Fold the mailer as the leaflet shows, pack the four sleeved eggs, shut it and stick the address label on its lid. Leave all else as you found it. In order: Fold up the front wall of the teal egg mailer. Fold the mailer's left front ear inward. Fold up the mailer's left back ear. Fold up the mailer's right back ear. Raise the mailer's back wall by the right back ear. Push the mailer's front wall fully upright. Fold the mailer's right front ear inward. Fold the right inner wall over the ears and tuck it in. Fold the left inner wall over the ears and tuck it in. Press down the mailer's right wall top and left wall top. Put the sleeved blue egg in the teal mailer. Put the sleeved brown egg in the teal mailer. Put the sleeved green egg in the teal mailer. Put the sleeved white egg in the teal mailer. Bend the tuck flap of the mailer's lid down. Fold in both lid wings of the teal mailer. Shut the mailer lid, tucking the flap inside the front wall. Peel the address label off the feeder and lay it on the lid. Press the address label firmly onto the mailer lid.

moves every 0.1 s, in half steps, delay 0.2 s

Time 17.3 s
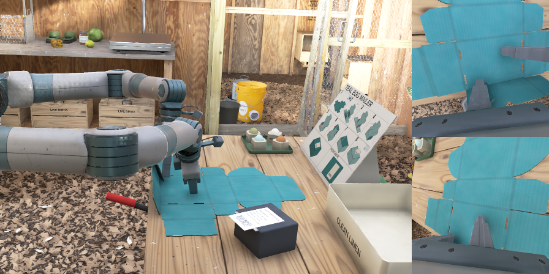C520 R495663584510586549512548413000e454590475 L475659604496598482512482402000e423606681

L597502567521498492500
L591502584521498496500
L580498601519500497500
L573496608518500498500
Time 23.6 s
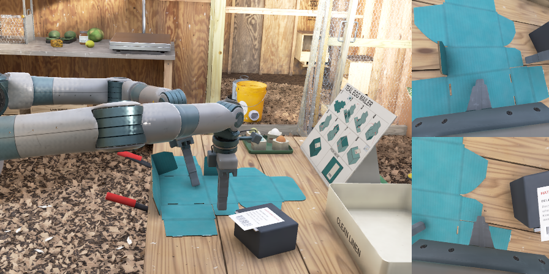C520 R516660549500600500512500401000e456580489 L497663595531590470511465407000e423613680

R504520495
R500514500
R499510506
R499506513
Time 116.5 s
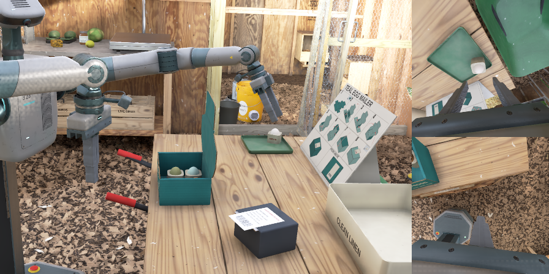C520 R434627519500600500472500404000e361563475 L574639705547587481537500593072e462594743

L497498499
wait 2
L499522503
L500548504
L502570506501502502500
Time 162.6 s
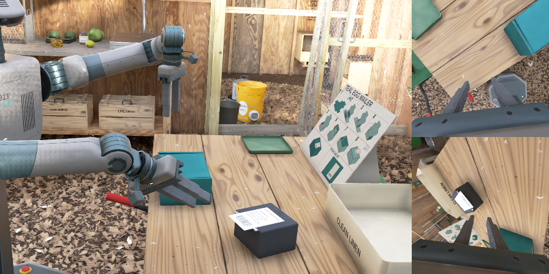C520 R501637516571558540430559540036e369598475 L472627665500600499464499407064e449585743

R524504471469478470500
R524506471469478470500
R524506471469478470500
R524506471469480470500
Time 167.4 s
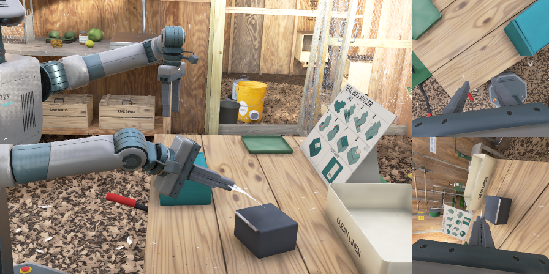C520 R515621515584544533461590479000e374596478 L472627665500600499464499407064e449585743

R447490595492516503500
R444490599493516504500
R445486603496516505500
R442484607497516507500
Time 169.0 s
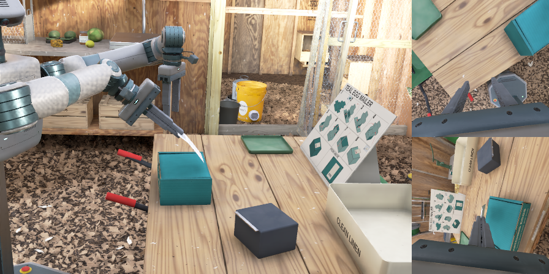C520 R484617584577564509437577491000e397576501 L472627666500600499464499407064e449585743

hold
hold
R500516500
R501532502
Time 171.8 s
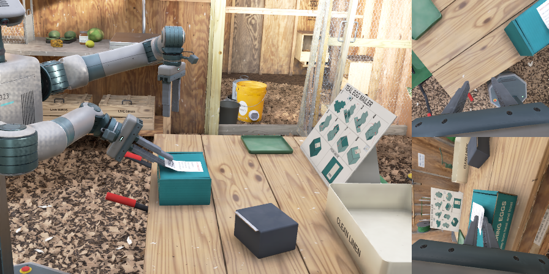C520 R476640584586550510450586493013e395599495 L472627665500600499464499407064e449585743

R492466498499500510500
R520480502498500520500e508446516
R541496505497500528500
R546510506496500531500
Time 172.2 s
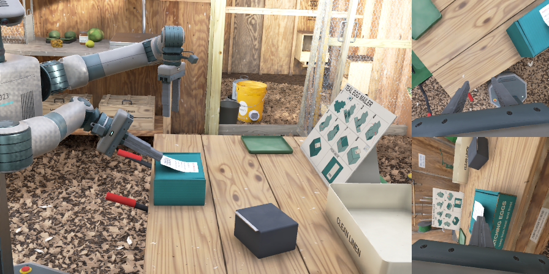C520 R471635583584553510448585493000e394593495 L472627665500600499464499407064e449585743

R536524505496500524500
R523534502500500514500
R509536499
R503528498
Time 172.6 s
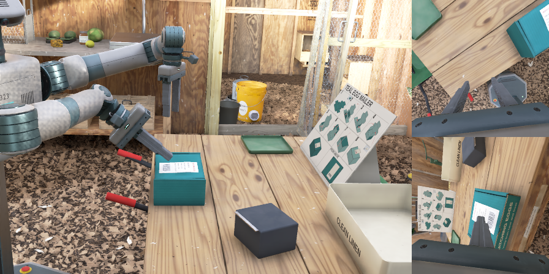C520 R479637584575566509435575492000e398588499 L472627666500600499464499407064e449585743

R499520498
R497516499
R496512500
R497508499
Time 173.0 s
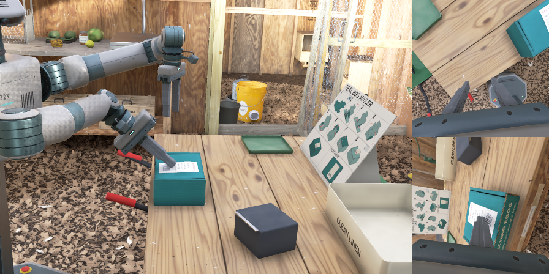C520 R480642584574567509434574492000e399591499 L472627665500600499464499407064e449585743

R503494501
R510480501499500503500
R527476505
R539480506
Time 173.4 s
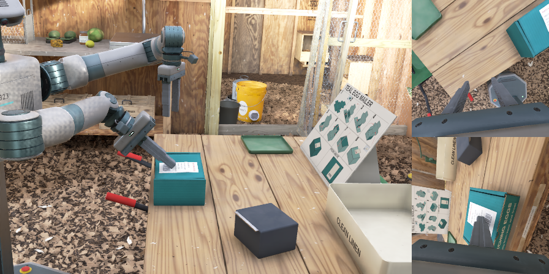C520 R480642584574567509434575492000e399591500 L472627665500600499464499407064e449585743

R542496507e516500518
R538510504e515506516
R524520501
R509524499
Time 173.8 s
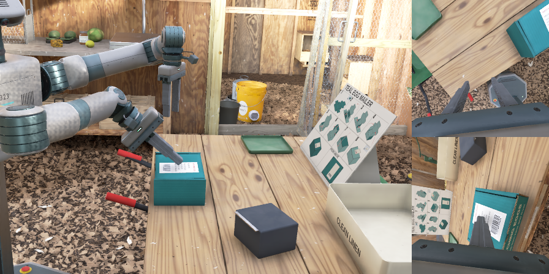C520 R487640586573567509433574492000e401589503 L472627666500600499464499407064e449585743

R500516500
R497510499
R503496501
R510482501
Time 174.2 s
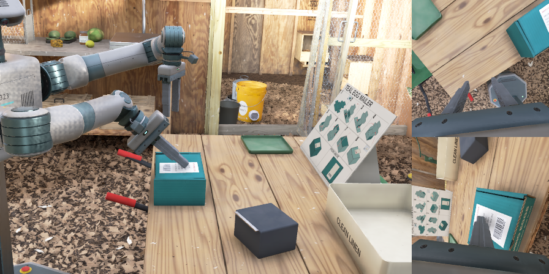C520 R489642586574566509434575492000e402591503 L472627665500600499464499407064e449585743

R528478503
R541480505
R541496505
R535508504
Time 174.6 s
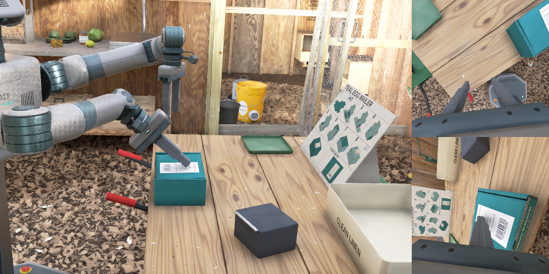C520 R492640586574567509433574492000e403589505 L472627665500600499464499407064e449585743

R523520502
R510524501
hold
R499514498
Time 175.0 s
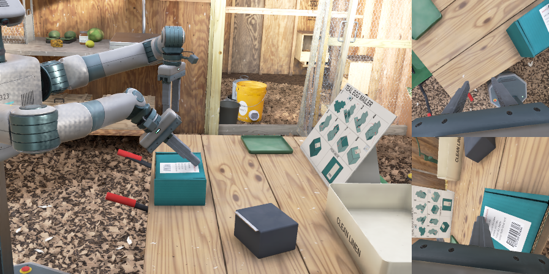C520 R498642587573567509433574492000e405591508 L472627665500600499464499407064e449585743

hold
hold
hold
hold
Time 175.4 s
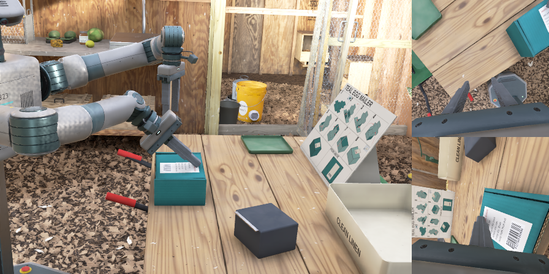C520 R498642587574566509434575492000e405592508 L472627665500600499464499407064e449585743

R499486498
R499456498
R491418501e493442504
R480388506500500500540e488426503
R464378511500500500540e483418503
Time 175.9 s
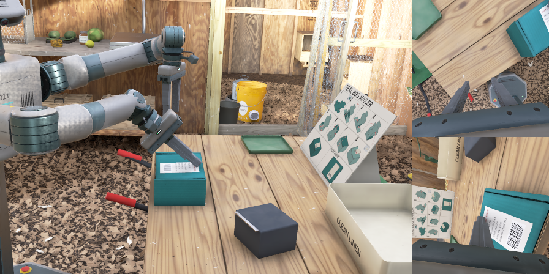C520 R499638587574567509433574492000e405588508 L473628665499600499464499407064e449585743

R455386514500500500540
R453402515500500500540
R459422514500500500531
R472452508
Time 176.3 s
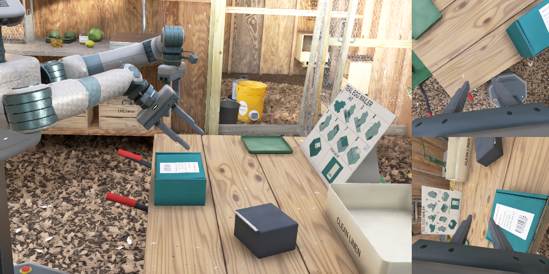C520 R493619589574567509434574492063e402574508 L472627665500600499464499407064e449585743

R486476504
hold
hold
hold
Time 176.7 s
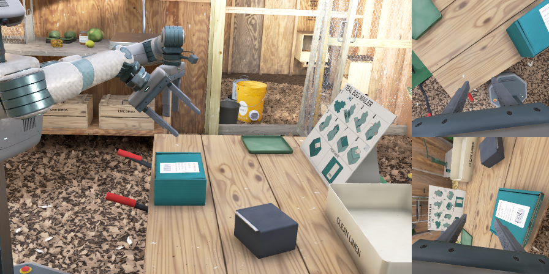C520 R489611591574567509433574492080e401570509 L472627665500600499464499407064e449585743

hold
hold
hold
hold
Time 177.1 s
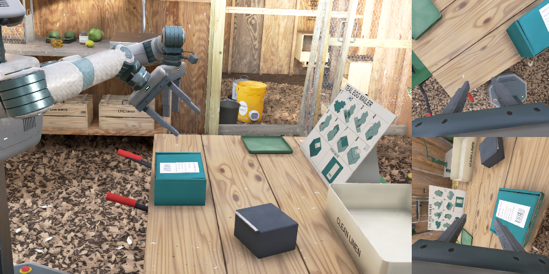C520 R489611591574567509433574492080e401570509 L472627665500600499464499407064e449585743

hold
hold
hold
hold
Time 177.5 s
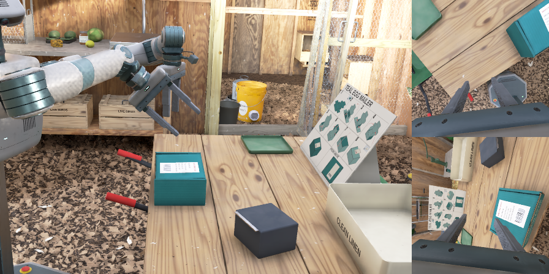C520 R489611591574567509433574492080e401570509 L472627665500600499464499407064e449585743

done
